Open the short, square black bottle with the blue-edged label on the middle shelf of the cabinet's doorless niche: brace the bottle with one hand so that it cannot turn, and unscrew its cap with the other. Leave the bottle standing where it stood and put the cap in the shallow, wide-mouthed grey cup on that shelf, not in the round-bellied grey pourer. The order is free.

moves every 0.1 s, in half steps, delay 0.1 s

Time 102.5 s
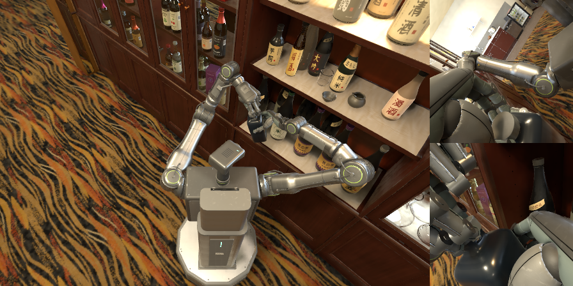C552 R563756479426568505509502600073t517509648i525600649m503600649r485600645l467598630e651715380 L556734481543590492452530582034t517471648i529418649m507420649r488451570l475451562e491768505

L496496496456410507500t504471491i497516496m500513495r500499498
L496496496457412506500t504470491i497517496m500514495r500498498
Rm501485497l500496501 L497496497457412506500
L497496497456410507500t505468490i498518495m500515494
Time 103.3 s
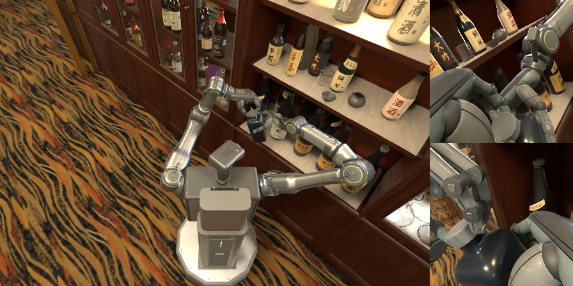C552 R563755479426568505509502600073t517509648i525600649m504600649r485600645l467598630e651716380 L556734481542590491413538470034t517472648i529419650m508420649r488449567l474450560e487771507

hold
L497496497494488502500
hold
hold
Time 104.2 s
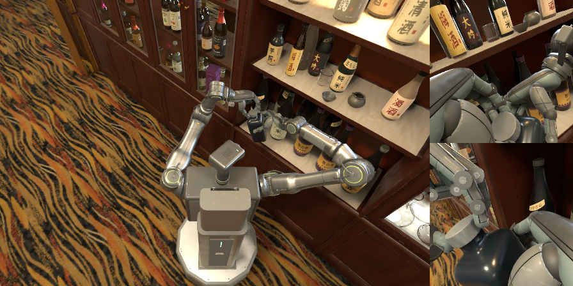C552 R563755479426567505509502600073t517509648i525600649m504600649r485600645l467598630e651716380 L556734481543590491420533451037t517474648i529418650m507420649r488449567l474450560e488768506

Rt505549489r500494500l500499500 L496498496t501500500i500499500m500499500
Li500499500m500499500
Lt501503500i500496500m500496500
Lt501506499i499493499m500491499r500503503l500502504
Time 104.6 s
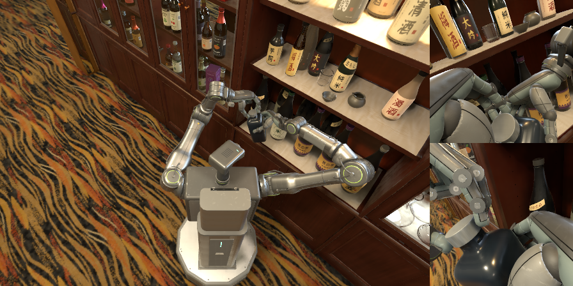C552 R563756479426567505509502600073t518509648i525600649m504600649r485599645l467598630e651715380 L556734480543590491420534451040t517475648i529416650m507417649r488449567l474450560e488768506

Lt501509499i499491499m500489499r500501504
Lt500505500m500493500r500502508l501502507
Li500497500
Lt500499500r500500504
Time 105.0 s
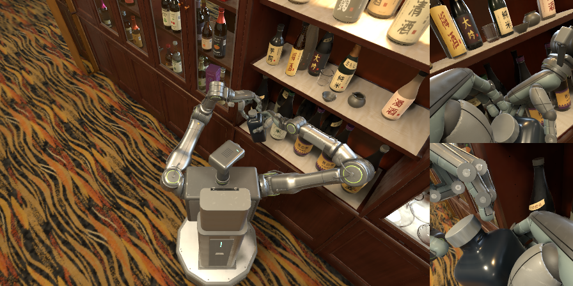C552 R563756479427568505509502600073t518509648i525600649m504600649r485599645l467598630e650715380 L556734480543590491420534451058t518483648i528407649m507407649r488451573l474453566e488768506

L497498497504510499500t500499500r500500502l500500502
L497498497514530498500r500500502l500500502
L497498497526554496500l500500502
L496496498536572492500r500501502
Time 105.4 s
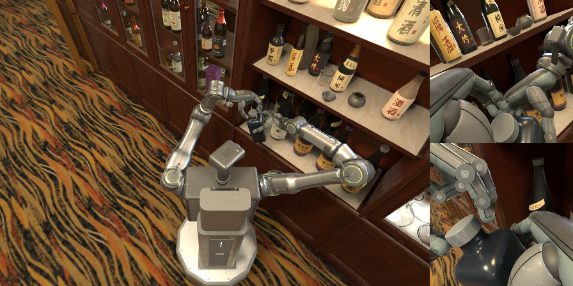C552 R563756479427568505509502600073t518509648i525600649m504600649r485599645l467598630e650715380 L556734480542590491415536461057t518482648i529407649m507407649r488451577l474453570e488769507

L496496498539584490500l501500501
L497496497540590488500
L497496497542592490500r500500501
L497496497543590488500
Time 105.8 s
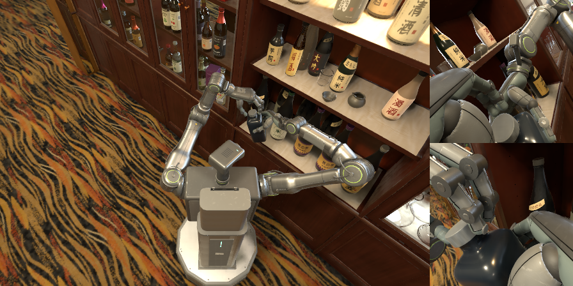C552 R563756479427568505509502600073t518509648i525600649m504600649r485599645l467598630e650715380 L556734480542590491413543524057t518482648i529407649m507407649r488452578l475453571e484773508

L497496497543590488500
Rt504549489l501498500 L497496497543590488500
L499496496540586491500
L500496497536576492500
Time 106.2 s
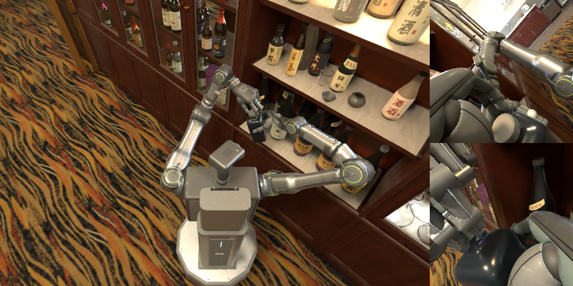C552 R563756479427568505509502600073t518509648i525600649m504600649r485599645l467598630e650715380 L556733480543590491443534575057t518482648i529407649m507407649r488452579l475453571e489769506

L499496496529554496500
L499496496520528501500
L497496497511510504500
hold
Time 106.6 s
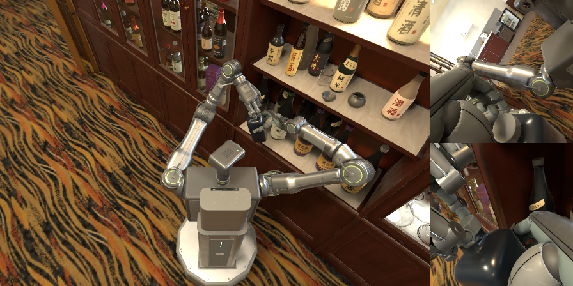C552 R563756479427568505509502600073t518509648i525600649m504600649r485599645l467598630e650715380 L556733480542590493464524590057t518482648i529407649m507407649r488452579l475453571e492764504

hold
hold
L497500497500502500500t500498500i500502500m500502500
L497500497501506499500t500495500i500506500m500506500
L496500498500508497500t500491500i500509500m500509500
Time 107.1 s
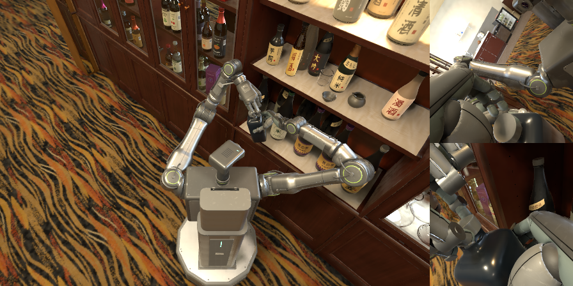C552 R563756479427568505509502600073t518509648i525600649m504600649r485599645l467598630e650715380 L556733480541591493464523591056t518481648i529408649m507407649r488452579l475453571e493762503

L496498498500508497500t500489500i500510500m500510500
L497498497500506497500t500490500i500510500m500510500
Lt500503500i500501500m500505500
Lt501493499i499504499m500503499r500500499
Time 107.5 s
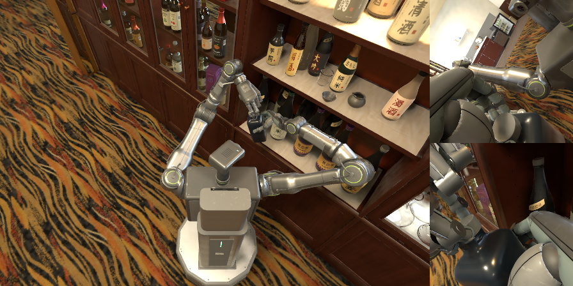C552 R563756479427568505509502600073t518509648i525600649m504600649r485599645l467598630e650715380 L556733481542590492469523592038t518473648i529417650m507418649r488452579l475453571e493763503

L497500497t502474493i498512497m500510496r500500497l500500497
Lt504458485i497519494m499517492r500500496
Lt505455482i497522493m499520491l501500497
Lt505455482i497524492m499522491r500500497l501499497
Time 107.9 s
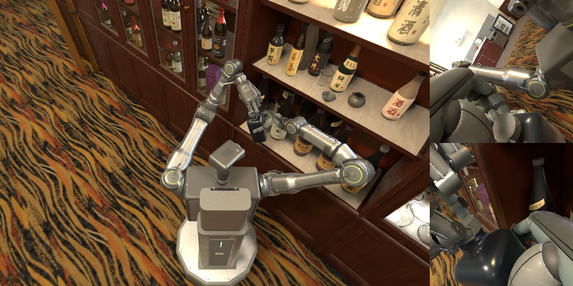C552 R563756479427568505509502600073t517509648i525600649m504600649r485599645l467598630e650715380 L556733481542590491469523592035t518471648i528418649m507419649r488452576l474453569e493763503

L497498497499498501500i497525492r500500497l501499497
L497498497491482502500r500500497l501499497
Rt504549489i500473496r501494499l499497500 L497496497483462505500t505457483i497524493m500520492r500499497l500499497
L496498496473438505500t506460484i497522493m500519492r500499497
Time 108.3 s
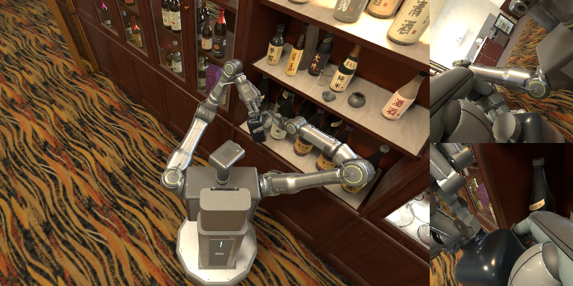C552 R563756479427568505509502600073t517509648i525600649m504600649r485599645l467598630e650715380 L556733481542590491466524591034t517471648i529418649m507420649r488452572l475452565e493763503

L495496497463420506500t506463487i497520494m500517493r500499497l500500497
Rl500496501 L496496496458412507500t506465488i496519494r500499497l500499497
L496496496457410506500t506468489i496518495m499515494
L498496494457410506500t506469490i497517495r499499498
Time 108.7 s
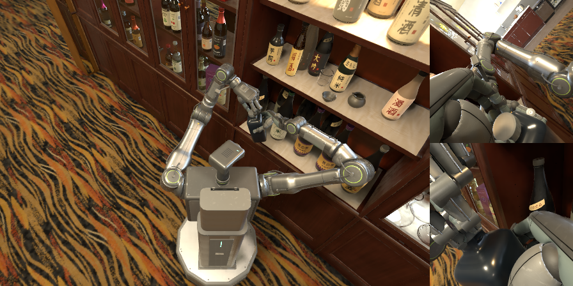C552 R563756479427568505509502600073t517509648i525600649m504600649r485599645l467597630e651715380 L556733481541591492431537562034t516471648i530419649m508420649r488451568l474451562e487770507

Rl500498500 L496496496457410506500i497517495m499514495r499498499
L498496494457410506500t506467489i497518494m500515494
L499496496456408507500t506466489i497519495m500516494
L499496496458414507500t506464488i497520494
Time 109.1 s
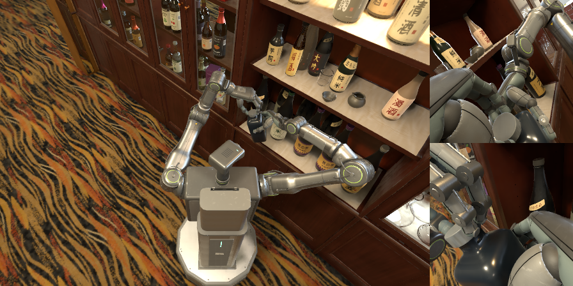C552 R563755479427568505509502600073t517509648i525599649m504600649r485599645l467598630e651716380 L555733481541591491409541498034t517471648i529418649m507420649r488449567l474450560e484771508

L499496496466424506500t506463487m500517493
L498496494476444506500
L496492496487468503500t506464488
L493490495
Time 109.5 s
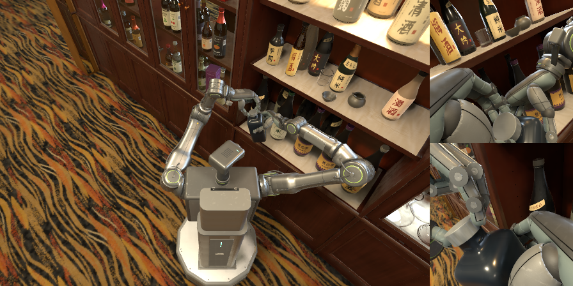C552 R563755479426567505509502600073t517509648i525599649m504600649r485599645l467598630e651716380 L555733481542590491418533453034t517471648i529418649m507420649r488449567l474450560e488767506

L492488497
L492488497t504466489i497519494m499515494
Lt503474493i497515496m500511497r500499499
Rl501497500
